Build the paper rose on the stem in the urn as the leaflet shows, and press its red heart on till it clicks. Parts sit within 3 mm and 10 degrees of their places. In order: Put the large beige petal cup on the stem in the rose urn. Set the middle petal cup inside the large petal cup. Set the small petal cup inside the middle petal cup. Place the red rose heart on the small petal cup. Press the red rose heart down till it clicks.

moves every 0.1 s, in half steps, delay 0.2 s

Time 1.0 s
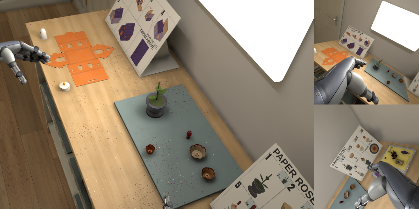C548 R535689334531542585576543451096t515488623i521606624m504606625r487607622l472604602e512705243 L428689446579551467463499407096t515512623i521394624m504394625r487393622l472396602e351730402

hold
B505500500
B518500500
B531500500
B536500500
B530500500
B516500500
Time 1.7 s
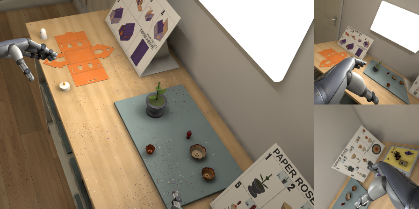C548 R544689340531542585576543451096t515488623i521606624m504606625r487607622l472604602e521705249 L437689452579551467463499407096t515512623i521394624m504394625r487393622l472396602e360730408

hold
hold
hold
hold
hold
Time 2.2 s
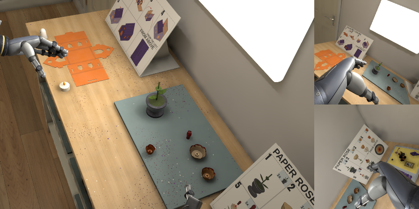C548 R547688342531542585576543451096t515488623i521606624m504606625r487607622l472604602e524705251 L440689454580551467463499407096t515512623i521394624m504394625r487393622l472396602e363730410

hold
hold
hold
hold
hold
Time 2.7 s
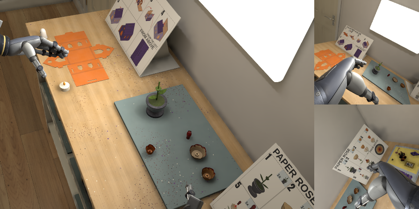C548 R547688342531542585576543451096t515488623i521606624m504606625r487607622l472604602e524705251 L440689454579551467463499407096t515512623i521394624m504394625r487393622l472396602e364730410

Li499500500m500505500r500501500
Li497500500m500529496r500518501l500505503
Li496500500m501553477r501547490l503533506
Li495500500m502551460r502562461l507560489
Lm502529456r502542450l507556459
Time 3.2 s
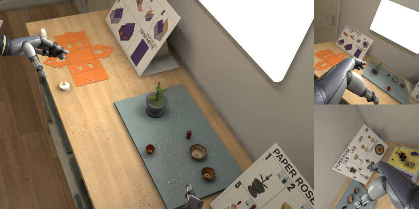C548 R547689342531542585576543451096t515488623i521606624m504606625r487607622l472604602e524705251 L440689454579551467463499407086t515512623i518395624m504427619r488417621l473407608e364730410

Lm501510473r501516459l502527455
Ll501504474
Lm500501497l500499493
Lr501500498l501500498
Lt500498501i500506502l500500496
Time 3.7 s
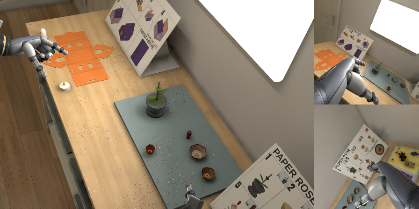C548 R547689342531542585576543451096t515488623i521606624m504606625r487607622l472604602e524705251 L440689454579551467463499407072t515512623i515395624m506457575r490460567l478461563e364730410

L513506495t500489502i500510502
L532514492501500502500t500488501
L554524488502500504500t500488501i500505500
L575532484503498505500i500503500
L588538479503498505500i500504500
L592542477504498507500t500506499i500504500
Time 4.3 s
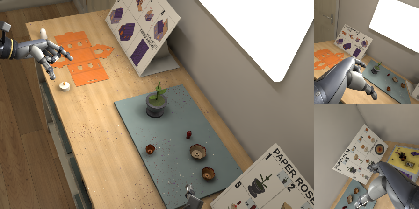C548 R547689342531542585576543451096t515488623i521606624m504606625r487607622l472604602e524705251 L449693452578553468463499407052t515498627i515405626m506457574r490460567l478461560e366731411

L595542478504498507500t500493501i501516500m500500498r500500498l501499498
L595542478503498505500t500500499i500499500m500499500r499500500l501500500
L595542478501498506500t500489500i500508500m500500499r500500499l500500499
L595542478503498505500t500502499i500493500m500500501r500500501l500500501
L595542478504498507500t500503499i500495499
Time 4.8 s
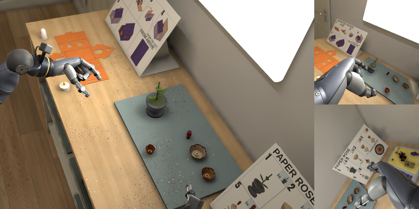C548 R547689342531542585576543451096t515488623i521606624m504606625r487607622l472604602e524705251 L474705446575559470464499407045t515495625i515414626m506456574r490460566l479461559e377733414

L595542478504498507500
L595542478503498505500
L595542478503498505500
L595542478502498508500
L595542478504498507500
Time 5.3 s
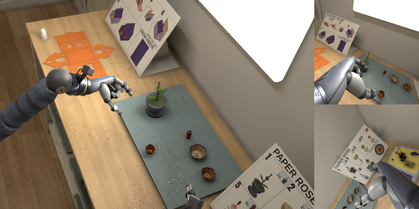C548 R548689342531542585576543451096t515488623i521606624m504606625r487607622l472604602e524705251 L500717441572564473465499406050t515497624i515409625m506457574r490460566l479461560e397736413

L592542477503498505500
L592542477503498505500
L595542478504496507500
L595544478504496507500
L594542476503498505500e567476495
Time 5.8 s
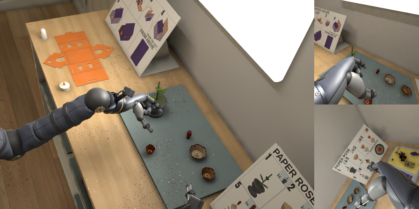C548 R547689342531542585576543451096t515488623i521606624m504606625r487607622l472604602e524705251 L526728435568569475467499406050t515497624i515409625m506457574r490460566l479461560e418736407

L590540478503498505500e558462517
L576536486503498505500e552460518
L562530488500498504500e545464513
L541520492e531472511
L522510495501500502500e516482510
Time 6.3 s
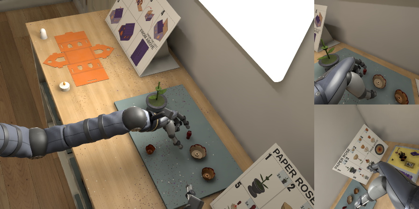C548 R548689342531542585576543451096t515488623i521606624m504606625r487607622l472604602e524705251 L549739429564574478468500405050t515497624i515409625m506457574r490460566l479461560e434727408

L508504498e507492505
Le502498504
hold
hold
hold
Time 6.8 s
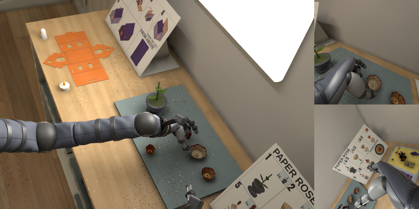C548 R548689342531542585576543451096t515488623i521606624m504606625r487607622l472604602e524705251 L554742428563575479468500405050t515497624i515409625m506457574r490460566l479461560e437725410

L508512498
L515524494
L520532490
L520534490
L517530494
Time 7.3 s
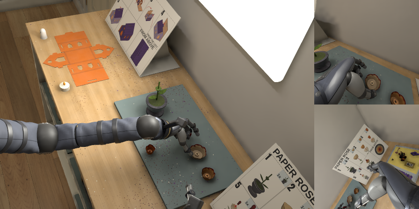C548 R548689342531542585576543451096t515488623i521606624m504606625r487607622l472604602e524705251 L557746427563575479468500405050t515497624i515409625m506457574r490460566l479461560e439725407

L512522496t500495500i500506500
L507516496t500494500
L504510498t500494500i500506500
L502504499t500495500i500506500
Lt500495500i500506500
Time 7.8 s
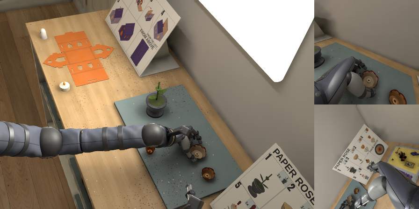C548 R548689342531542585576543451096t515488623i521606624m504606625r487607622l472604602e524705251 L560752426563575479468500405041t515492624i515415625m506457574r490460566l479461560e441725405

Lt500496500i500506500
Lt500496500i500505500
Lt500499500i500502500r500500499
Lm500500498r500500498l500500499
L500500500l500500498
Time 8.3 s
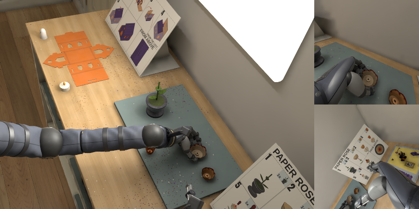C548 R548689342531542585576543451096t515488623i521606624m504606625r487607622l472604602e524705251 L560752426563575479468500405035t515488624i515421625m506457574r490460566l479461560e441725405

Lt500497500i500502500m500500498r500500498
L500496500
L500480500m500500499
L496460502500498500500
L488438506500496500500
L475426513500492500500e490488525
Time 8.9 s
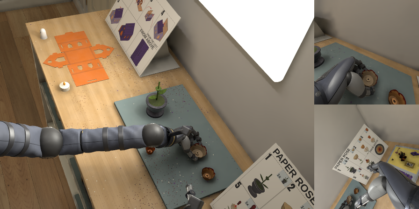C548 R548689342531542585576543451096t515488623i521606624m504606625r487607622l472604602e524705251 L560749426563575479468500405034t515488624i515421625m506456572r490460564l478461558e441724405

L456426525500484500500i500503500e478490536
L438432537500478500500e470498533
L427440542498474501500e467504528
L423444547498472501500i500502500
L423450551500472500500
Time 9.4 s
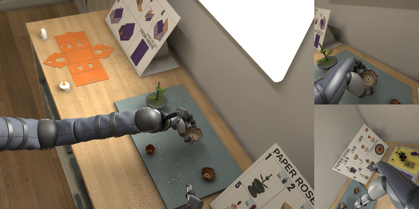C548 R548689342531542585576543451096t515488623i521606624m504606625r487607622l472604602e524705251 L549730433566574488482500402034t515488624i515422625m506457572r490460564l478461558e435723413

L423454556500472500500
L424460562500472500500
L427464567501472502500e472492528
L428468571501472502500t500497500e473488530
L429470572500474500500e473488525
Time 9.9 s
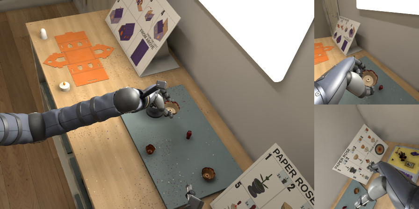C548 R548689342531542585576543451096t515488623i521606624m504606625r487607622l472604602e524705251 L528718448567574505508500400033t515488624i515422625m506457572r490460564l478461558e427723419

L434476572500474500500e473490523
L439478570500476500500i501503500e476488524
L450484560500482500500
L462488544500486500500
L478494527501490502500
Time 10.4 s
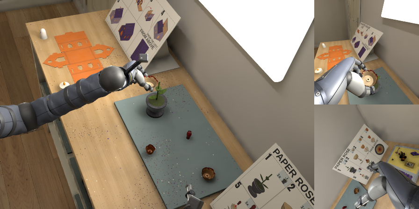C548 R547689342531542585576543451096t515488623i521606624m504606625r487607622l472604602e524705251 L510710468564574521531500405033t515487624i515422625m506457572r490460564l478461558e420720426

L488496515501494502500
hold
hold
L500500500
hold
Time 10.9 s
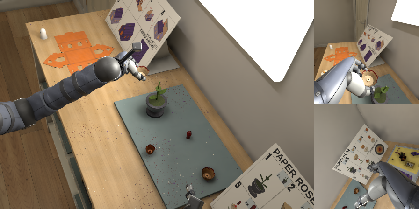C548 R548689342531542585576543451096t515488623i521606624m504606625r487607622l472604602e524705251 L505709474562575525537500407032t515487624i516423626m506457572r490460564l478461558e419719427

hold
L517500498
L534502496
L546504494
L553504493
L553502493
L546502494t500497500i499502500
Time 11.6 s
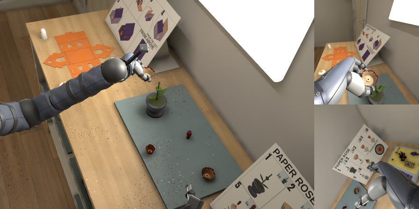C548 R548689342531542585576543451096t515488623i521606624m504606625r487607622l472604602e524705251 L513710473562575525537500407032t515487624i516423626m506457572r490460564l478461558e427718425

L531502495
L517500498
L506502499
L502506499
L500508500
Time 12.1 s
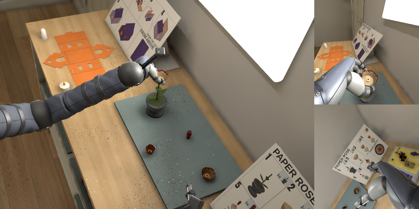C548 R548689342531542585576543451096t515488623i521606624m504606625r487607622l472604602e524705251 L522710472562575525537500407031t515486625i515423626m506457571r490460564l478461558e433716422

L500508500
L500510500
L500512500
L500510500
L500508500t500497500i501503500e493500504
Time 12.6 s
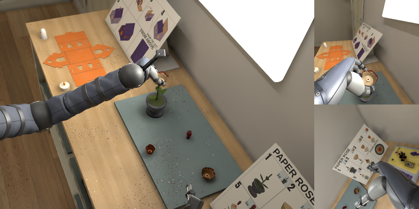C548 R548689342531542585576543451096t515488623i521606624m504606625r487607622l472604602e524705251 L522713472562574525537500407031t515486625i515423626m506457571r490460564l478461558e432717422

hold
L498502501
hold
hold
L500508500
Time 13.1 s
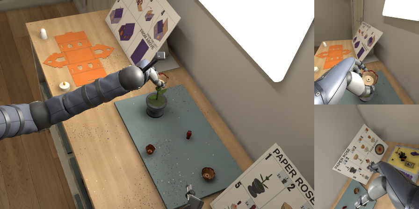C548 R548689342531542585576543451096t515488623i521606624m504606625r487607622l472604602e524705251 L522714472562575525537500407030t515485625i515424626m506457571r490460564l478461558e431717422

L500518500
L499524498
L499522498t500498500
L500518500t500499500i500501500
L500512500t500501500i500499500
